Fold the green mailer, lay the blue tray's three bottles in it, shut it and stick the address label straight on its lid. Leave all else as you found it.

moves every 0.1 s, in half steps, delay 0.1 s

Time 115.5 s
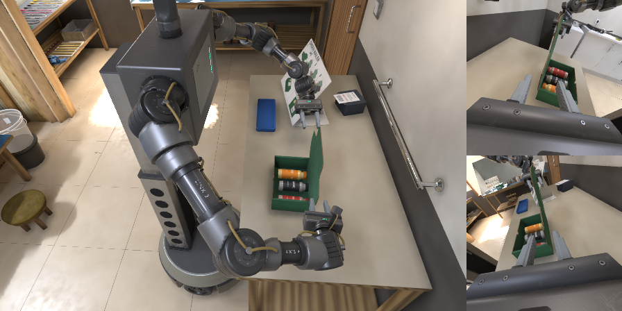C548 R563714391512531594599505486034e496659321 L573713481501531405400495497049e523658579

L498498504
L500500503
hold
hold
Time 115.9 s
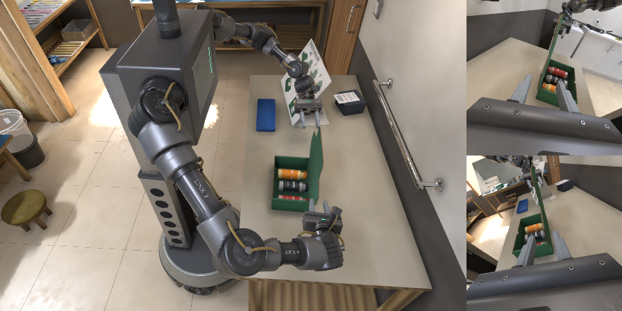C548 R562714390512531594599505486034e496659321 L573713482501531405400495497049e523658579

hold
R501506521 L498506477
R506514544 L497514453
R509520558 L497520439500498500500
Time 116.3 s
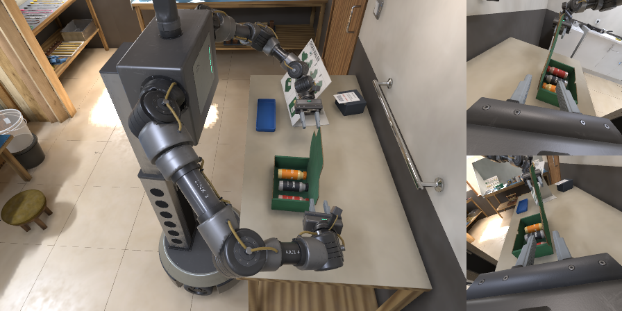C548 R563714391512531594599505485034e496659321 L573713481501532405400495497049e523659579

R507520554500500500466 L500520442500498500460
R505512537 L499512462500498500460
R501504516 L499504484500500500460
L499500499500500500464
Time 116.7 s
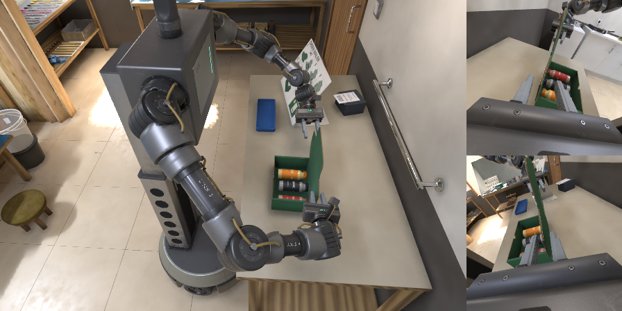C548 R564718402512531594599505486009e498663326 L573717470502531405400495496029e526664572

hold
hold
R497502500499504501500 L500500500501496499500
R491502503499524501500 L496500498501478499500e473508523
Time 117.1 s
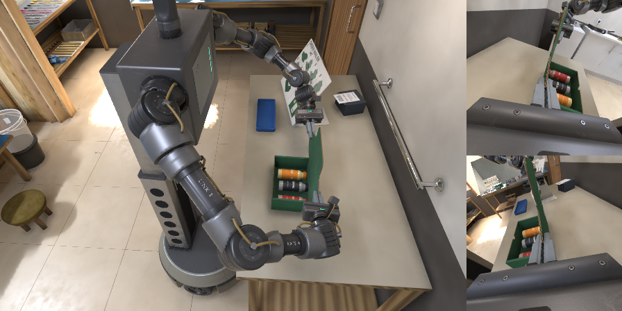C548 R564718402512531594599505485002e497664326 L572717470502531405400495497002e526664572

R486502505497548500500 L489500497503458500500
R479502509497564500500e364554464 L483500497503446500500
R480502511499570501500 L483500494503442500500
R484502512499570501500 L486500491503442500500
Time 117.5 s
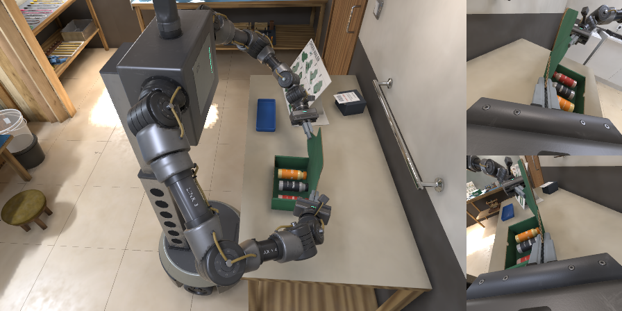C548 R561717403542533585589504455002e475673320 L570717470527533410405496470002e514669579

R487502512499568501500 L490500490501442501500
R487500515499568501500 L489498488501444501500
R490500515499564501500 L489498488501450501500
R491502511500542500500 L492500494501466501500
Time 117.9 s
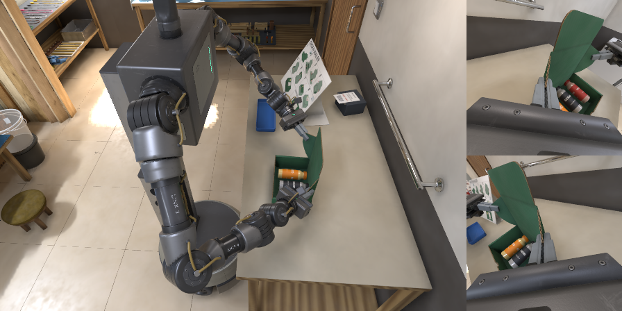C548 R559717405576535555558503419002e458685326 L568717468560534428424497435002e502681575

R498502504500512500540 L497500497500490500540
R507502496503476500540 L508500503497524500540
R512502489504450499540 L515500505497550500540
R514504486506434500540 L518502510497566500540
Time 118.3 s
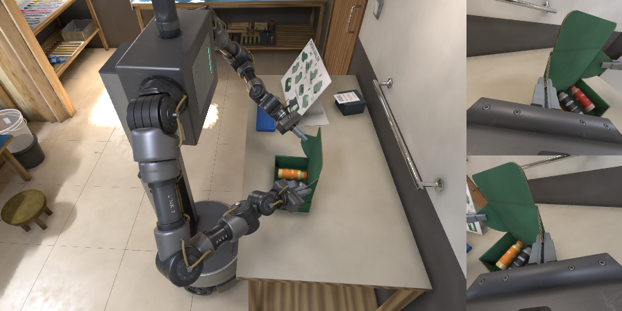C548 R558717405577534554557503418012e460682324 L568716468560533427423497436015e505677577

R514502489506432500540 L515502507496568501540e576434510
R518490505514438495540 L514492492484562498540
R521480524524448488529 L513482471473554495500
R523476539533452485500 L511478456465548495500
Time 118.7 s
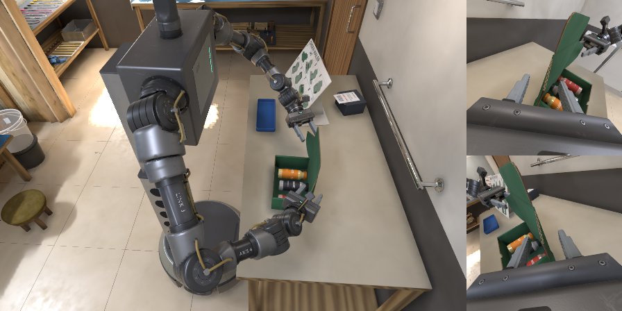C548 R562717405548528583586505449069e476675323 L571716467524527407404495473072e518670575

R525474540534456484500 L511476456465544495500
R522476543530462485500 L507478452468538495500
R515480547523470489500 L500480450475530497500
R496488551514482495500 L480488453486518497500
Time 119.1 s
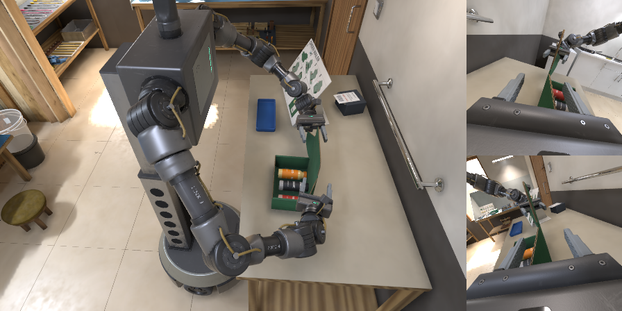C548 R566712413524505597597504476077e493675333 L573712458497504400400496502076e528672560

R476492550506492497500 L464492460494508497500
R464498552 L453498459
R468498556 L453498454
R483498558 L464498448
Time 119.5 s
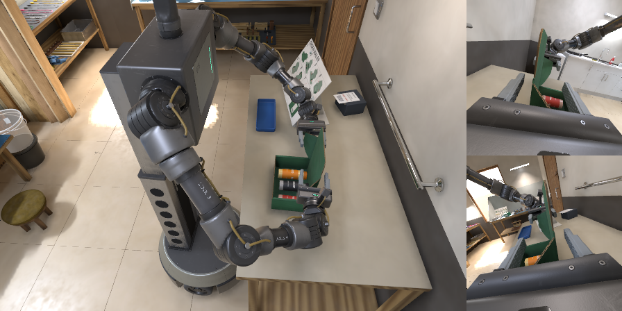C548 R562711423518500598598503482077e492678336 L566710450491500400400498509076e528675557

R490500556 L473500448
R478504541499500490500 L468504467499500490500
R460508522498500480500 L456508489498500480500
R449512510496500473500e469506482 L450512506496500473500
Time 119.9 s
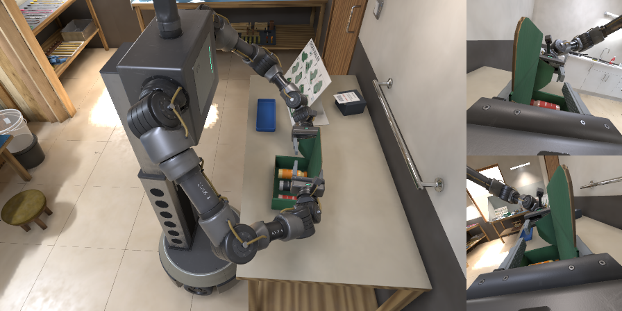C548 R559712432518500598598499482077e490682338 L560711442491500400400502509076e526678556

R447514509496500473500 L449514507496500473500
R452520507496500473500 L453518506495500474500
R453524506496500473500 L455526507495498474500
R456530506496502473500 L456530506496500473500
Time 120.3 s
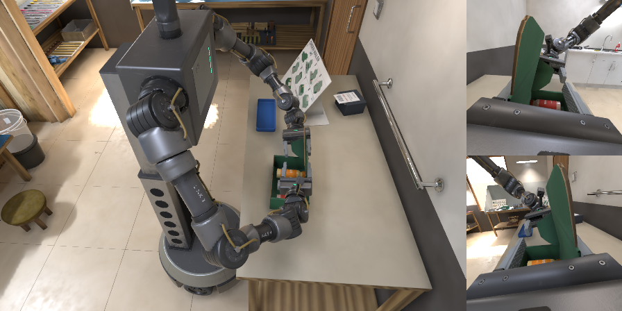C548 R549715434518499598596480482077e484683335 L551714443491499400402520508076e521680559

R459530506496502473500 L457532505496500473500
R459534506498500474500 L460534505496500473500
R463538505498500474500 L463536505495498474500
R466542505496500476500 L467540504496500476500
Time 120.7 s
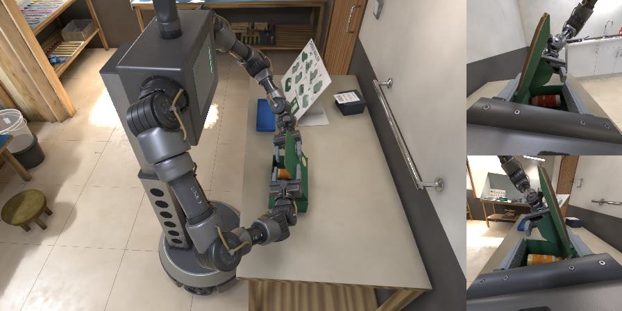C548 R541721434518498598591462483077e480685335 L543720445491498400408539508076e518682559

R470538498496500476500 L470538504495500477500e493512490
R478522463 L482526501496500484500e497506491
R488504421
R490496394
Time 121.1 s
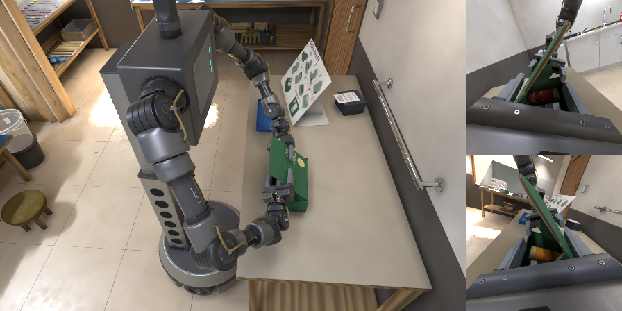C548 R535727431518498598585450484077e477684332 L538726445490496401414551506076e517684558

R487492396500500497460
R479476418496498482460
R472454444492496463462
R467436474490494449500
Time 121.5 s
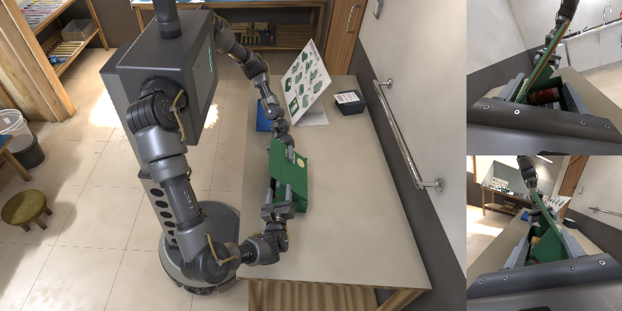C548 R532723412517498599581444485050e472676321 L538727445491497400414551507076e517684558

R468432489488494447500
R476454498492496463500
hold
hold
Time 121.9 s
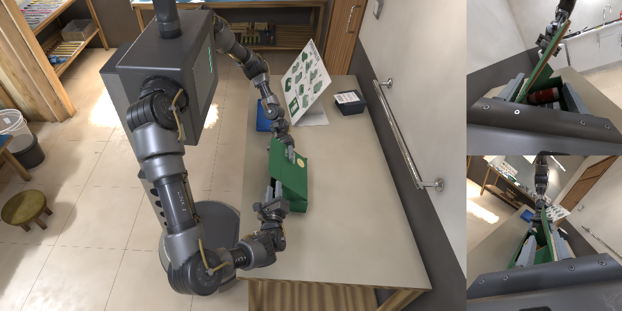C548 R526713410514500599561421492034e470669315 L538727445490497401414551507076e517684558

hold
hold
R500500500
L500500500500500500500
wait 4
R499498501
hold
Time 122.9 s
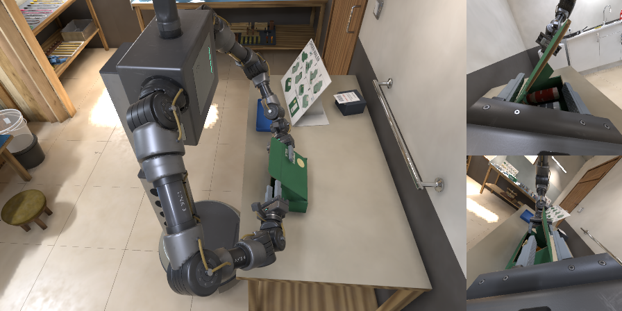C548 R527713410514500599561421491034e470669315 L538727445490497400414551507076e517683558

hold
hold
R498496521
R498492547500502503500
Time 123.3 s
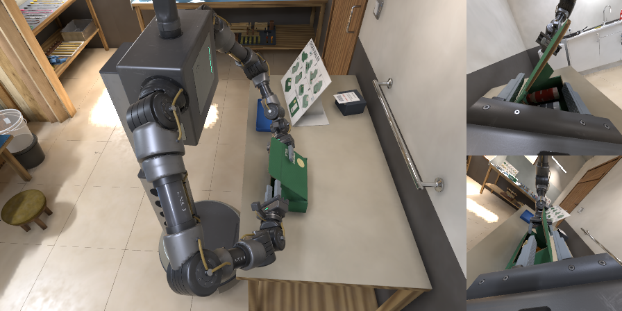C548 R526712411514500599561421491034e470669315 L538727445490497400414551507076e517683558

R499490562
R499490559500502503466
R499492537
hold
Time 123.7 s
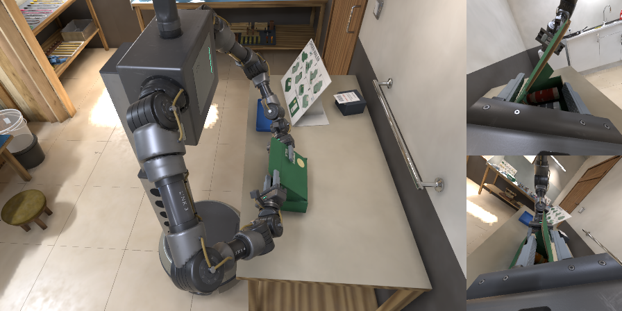C548 R526711422515500599563423491027e471673319 L538727445490497400414551507076e517683558

hold
hold
hold
L498500507503496500500
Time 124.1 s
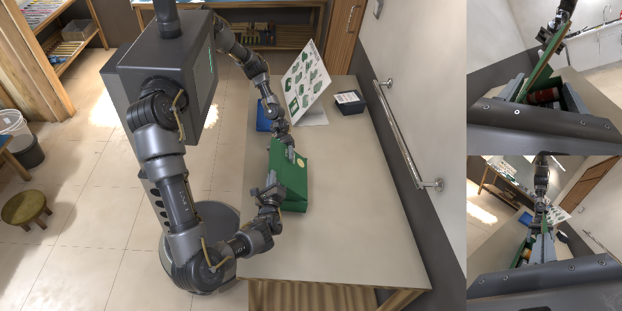C548 R526711422515500599563423490002e471673319 L538727445490497400414551507076e517683558

L495494544510484499500
L491488586521472496500
R499500501 L493488617528462495500
R497502503499502496500 L505488618530464491460
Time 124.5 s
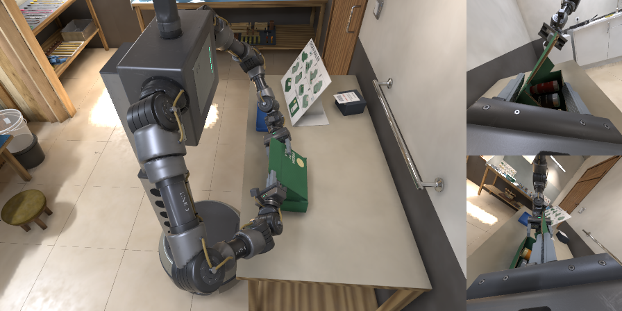C548 R526710422515500599563423490002e471673319 L537725459507510401415552500076e509677574

R491512503495500474500 L518482582533488477460
R487522501491500450500e507498502 L529474542539516460460
R487530501490498438500 L535472508544536450460
R487532501489500433500 L534476495545542449460
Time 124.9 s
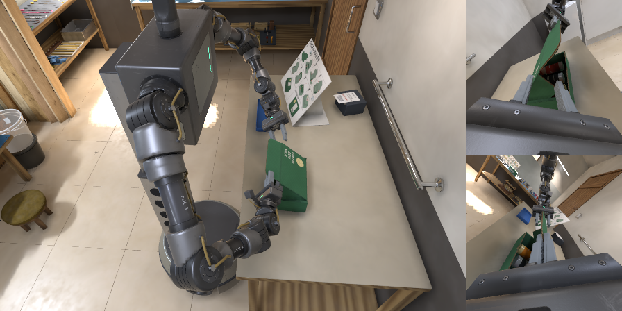C548 R524714422515500599540408494002e471673319 L541721470509533406430569518029e512664584

R490532501489500433500 L534480484545544449471
R490532501487502432500 L533486471545546449500
R493532501487500432500 L534500448546546450500
R496534501487500432500 L534512431545544451500e607472398
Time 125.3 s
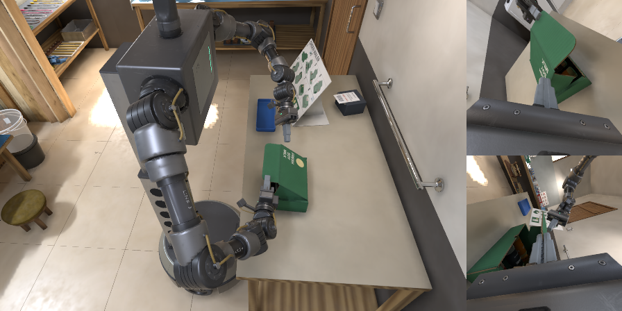C548 R522720423515500599495400500002e472675321 L548719465498559419467576556000e529655576

R500532500489500433500 L536520419545544451500
R501532499489500433500 L536524416542542451500
R504530499489500433500 L519528413532530464500
R507530499487500432500 L500536417520518478500
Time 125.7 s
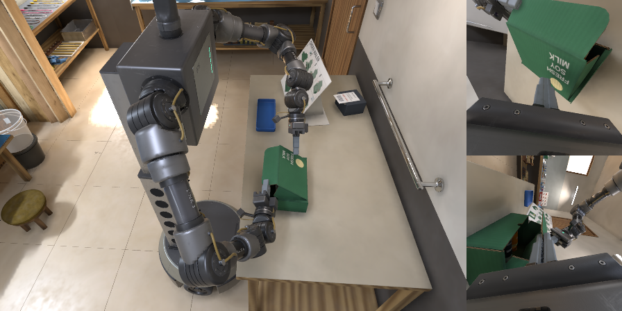C548 R522726422515499599452412507002e475677323 L554723448500579439508561579000e547652551

R510528499487500432500 L486540445510508490500
R511526500486500433500 L482536478
R513524499487500432500 L486524500
R511522500487500437518
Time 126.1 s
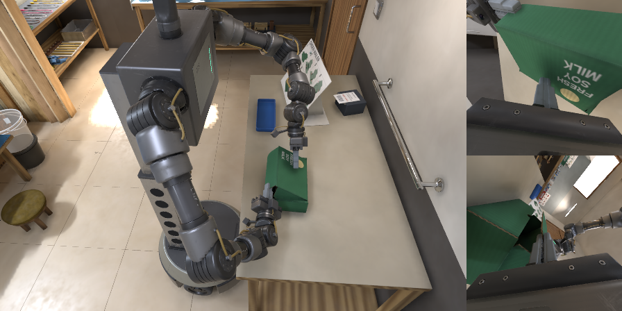C548 R524732422515499599418443512002e479678326 L552730441501582443513557581000e548656541

R508514500491500459500
hold
R503502500499500496500 L500500500
R499502501
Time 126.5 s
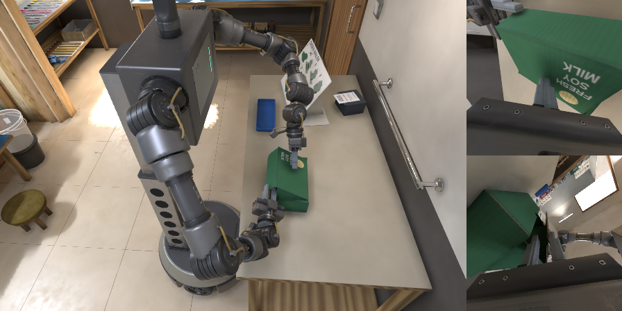C548 R525733422515500599409460514021e480678328 L551730441501582443513557581000e548656541

R483506502
R466510505
R452514507
R450514512497504500480
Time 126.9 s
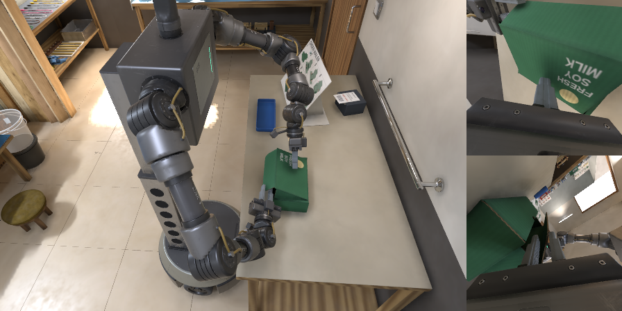C548 R520735423515500599409460514020e478679327 L552730441501582442513557581000e548656541

R450504526491518503500
R454488539486534503500
R461476549480546505500e431508483
R472470552477552505500
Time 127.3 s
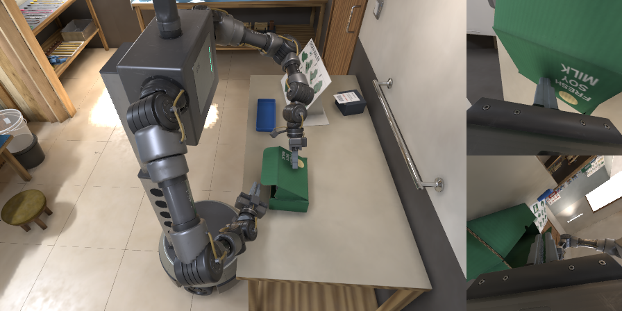C548 R511734430534509594415461535000e467680324 L552730441501582442513557581000e548656541

R493470556476554509500
R511472558476554512500
R520472558476554512500
R517476556476550512500
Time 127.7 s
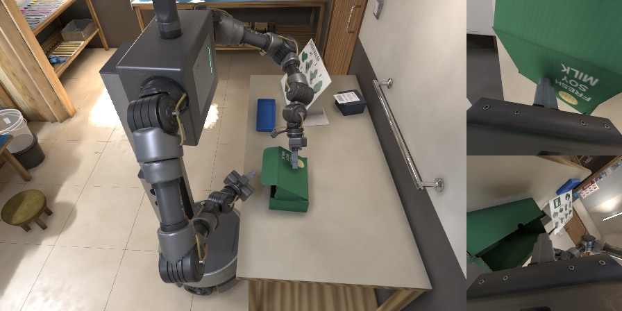C548 R512728441564526573437464569000e456690332 L552730441501582442513557581000e548656542

R509486536484534510500
hold
hold
hold
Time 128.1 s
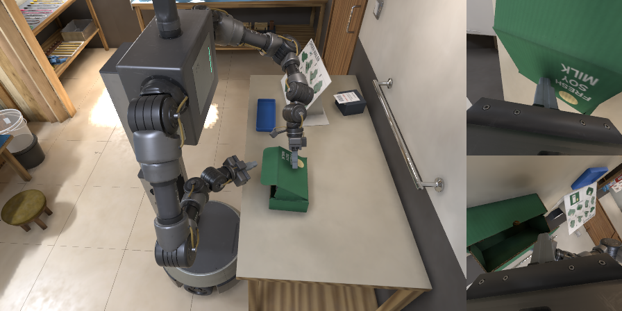C548 R513726445573534560449467580000e451697342 L552730441501582442513557581000e548656541

hold
R514496500500498500500
R528492498
R534498495500498497500
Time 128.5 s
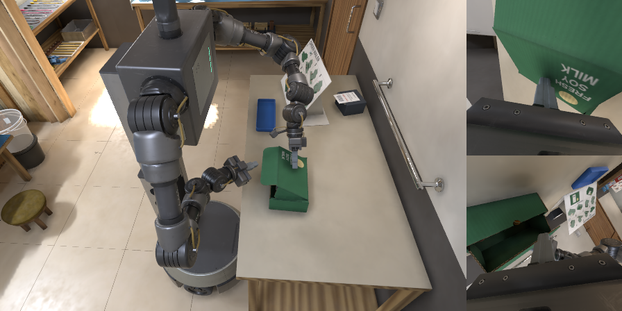C548 R515725445572533561449467579000e453696342 L552730441501582442513557581000e548656541

R528512495500498497500
R521524496500498494500
R521530496500500492500
R524530496497502486500
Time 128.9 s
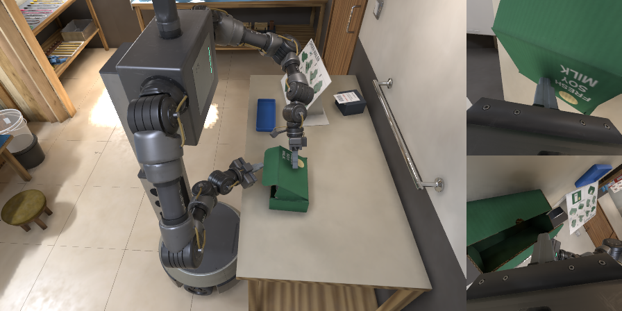C548 R519729445572531562446468578000e456696342 L552730441502582442513557581000e548656542

R528528495496502482500e512506516
R534524495496502476500
R538520494496500470500
R541514494495500469500
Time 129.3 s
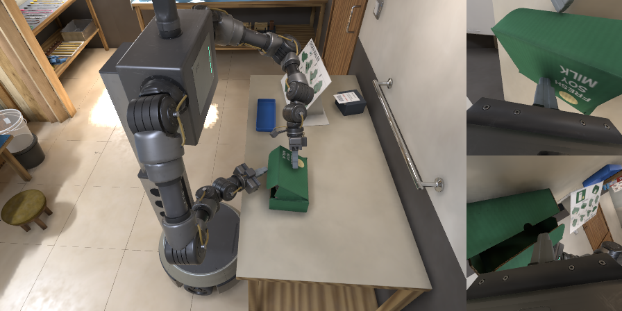C548 R524734444576523561443477579000e457697344 L552730441502582442513557581000e548656542

R538510494495502469500
R528508495498502477500 L496510501
R514508497 L494514500501498501500
R507508499500502494500 L494518500
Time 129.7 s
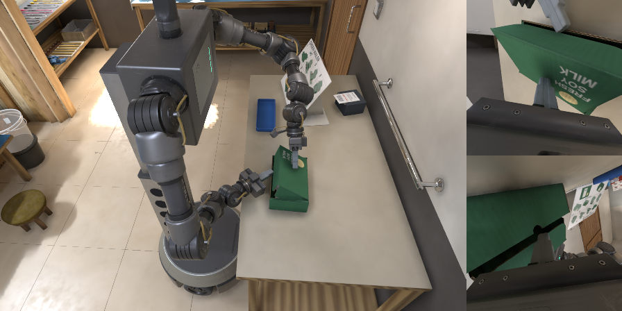C548 R529737443579511561440489579000e459699349 L552730441502582442513557581000e548656542

R504508499 L497520500
L497518500
R503500500 L497518500
L497518500500500500500
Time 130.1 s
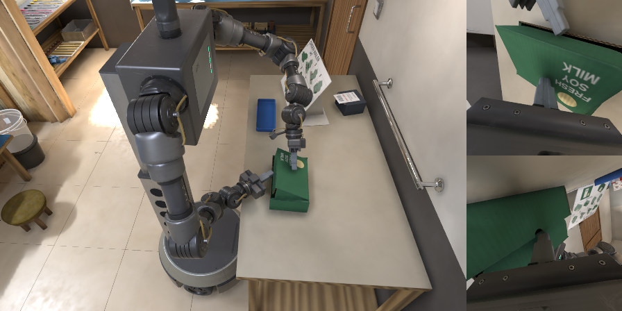C548 R529738443579510560441490580000e458700350 L551732441502582442512557581000e548657541

R500496500 L497520500
R489492494 L497520500
R473488487 L497522500
R458484476500500503500 L499518501
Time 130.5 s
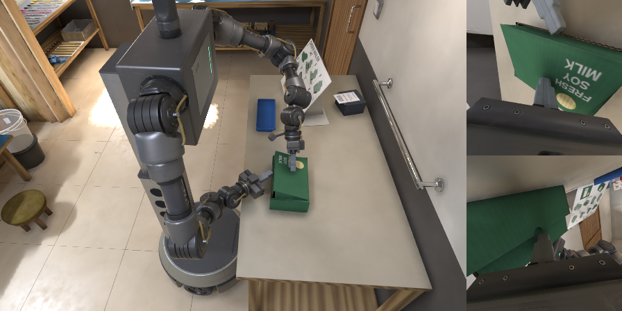C548 R527737442579510560441490580000e457699348 L550735441502581442512557581000e546660541

R458478465 L500516500
R470470451501500507500 L501514501
R483464439501500510500 L501514501
R490460435503500511500 L503516500
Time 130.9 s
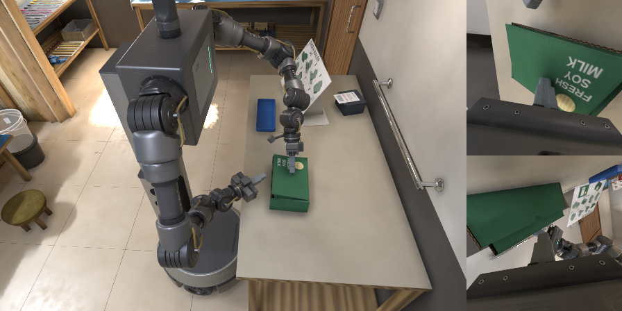C548 R520732433579514560441487580000e452694338 L550738441502581442512557581000e546661541

R493462438503500511500 L503516500
R495474457 L503516500
L503514500
hold
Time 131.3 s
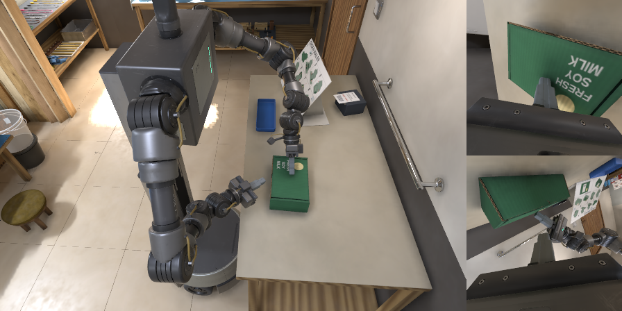C548 R519726424578517560442483580000e451687328 L550740441502582442512557581000e545663541

R502498493504502502530 L504498502
R501486446521512505500 L504458516502502496500
R501472394539522507500e464466460 L504418530502508490512e522442534
R499464363551530507500e454456452 L495404535502522476500
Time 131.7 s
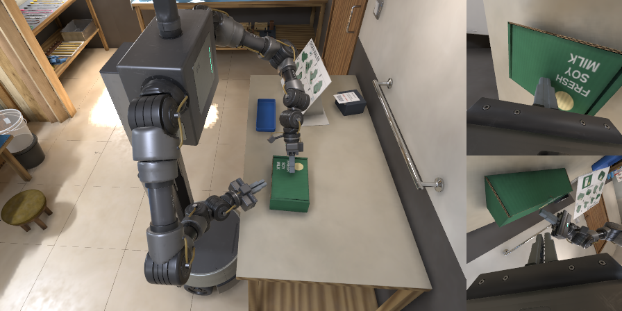C548 R520724415582512556449471581019e447684324 L550733444503582443515556581000e547658544

R499462357555532505500 L487418535505536462500
R500464356556532507500 L481434535507544455500
R500464356556532507500 L482444534507546452500
R500464353554534507500 L484450532505546453500
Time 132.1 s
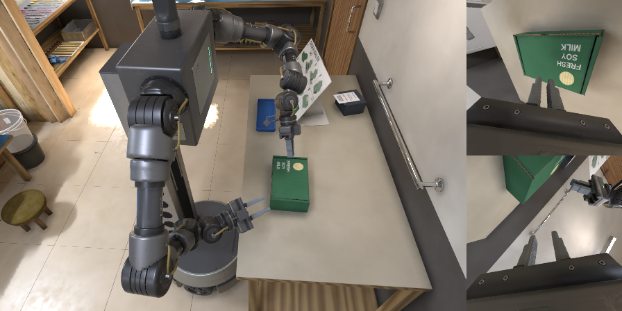C548 R520716386592498540467439573030e438675317 L547719451511582444551544574012e549648551

R500466353554534507500 L482450531505544453500
R499466354554532507500e475464477 L482450528505544453500
R498468353556532507500e472460477 L482450528505544453500
R498468353555534508500e462460481 L482450528505546453500
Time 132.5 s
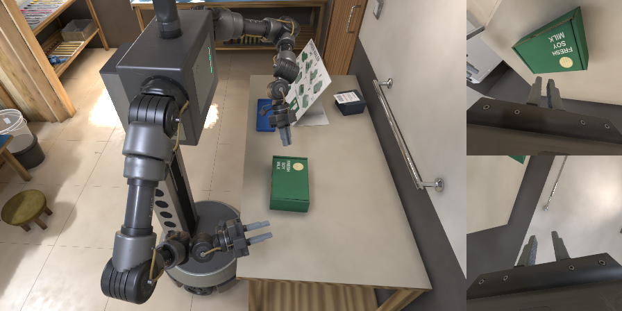C548 R520710357598493518484415550030e432667312 L544709457520579442581520555012e548642558

R498470353555534508500e455456482 L482452528505542456500
R496470354555534508500e461454482 L487468518503528472500
R495470350555534508500e466446479 L494486508502512487500
R495472350555534508500e479438473
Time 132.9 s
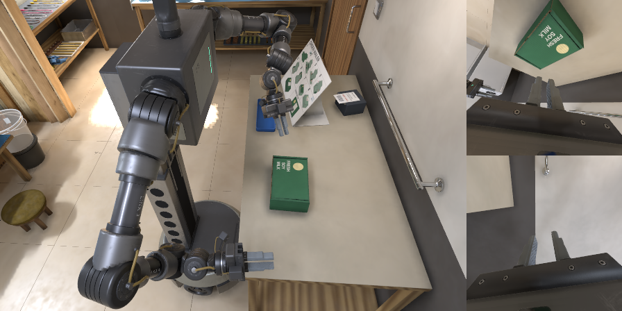C548 R519703329600496494497402517030e424657307 L541702461524576440593500537012e546640563

R496476360551532507500
R498484408535522505500
R499494462
R499500493
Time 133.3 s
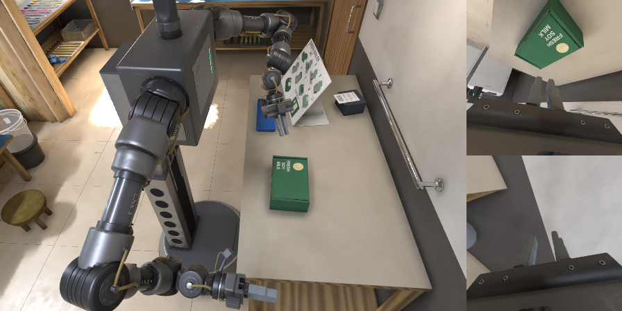C548 R519700310598503480502400493030e424648303 L541702461524576440593500537012e546640563

hold
hold
hold
hold
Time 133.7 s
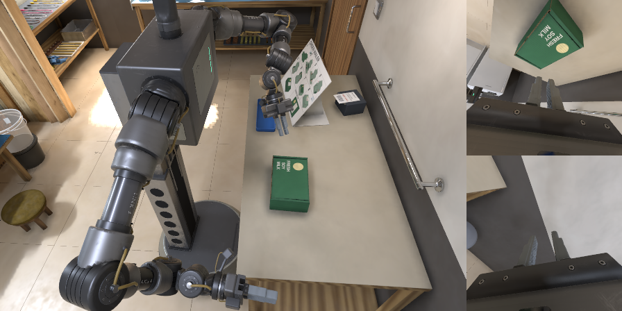C548 R519700310598503480502400493030e424648303 L541702461524576440593500537012e546640563

R500502500
hold
hold
hold
B500500502
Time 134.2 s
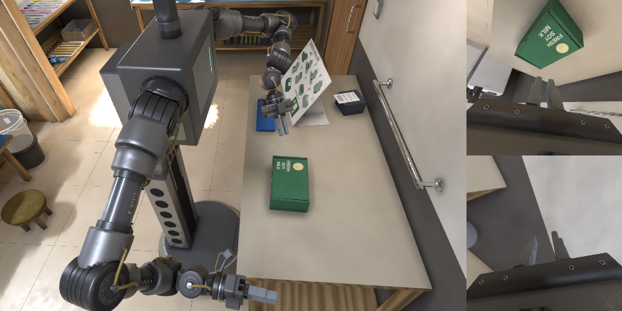C548 R519700310598503480502400493030e424648303 L541702461524576440593500537012e546640563

B500500507
B500500514
R500500503 B500500522
L500500503 B500500529
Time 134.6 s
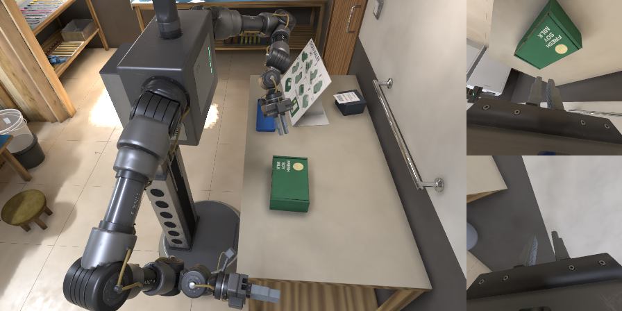C548 R523700312598503482502400493030e429648303 L541702463526576441592500540012e542640567

R503500503 B500500536
B500500542
B500500548
B500500554
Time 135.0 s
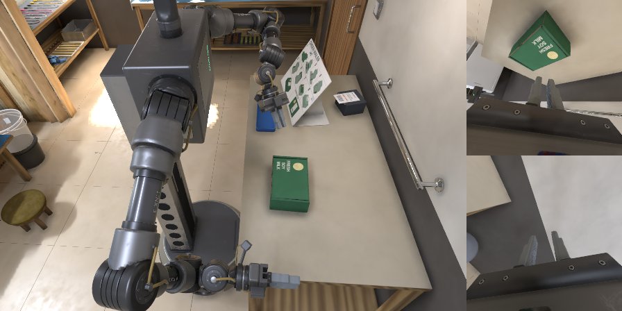C548 R539700322600503494503400493030e448649303 L539702475532576444587500550012e527640579

B500500560
L499500501 B500500565
R500498503 L499500501500498500500 B500500569
B500500573
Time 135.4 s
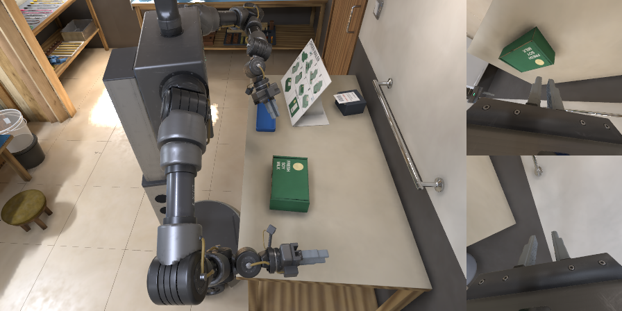C548 R562700343599503512504400494030e477649307 L534702493542576451576500565012e502640593

R501500501 L499500501 B500500577
B500500580
B500500583
B500500584
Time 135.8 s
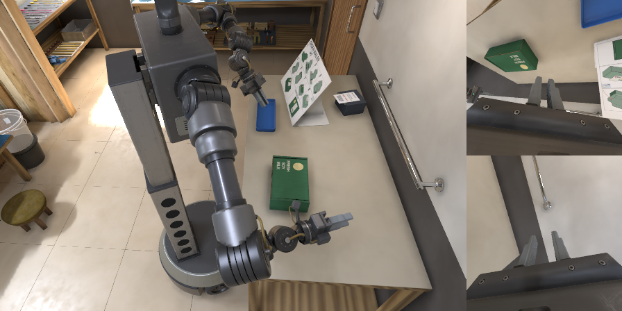C548 R585701375594503535505400495030e512649321 L523702514553576463558500581012e467640604

B500500584
B500500585
B500500584
B500500584
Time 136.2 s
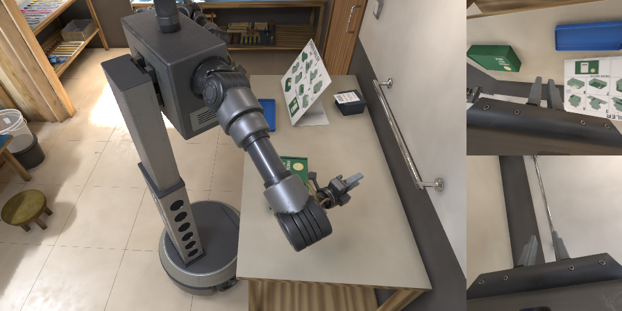C548 R600700414582503557506400497030e543649343 L505702533560576477536500593012e429640607

B500500583
B500500580
B500500576
B500500574
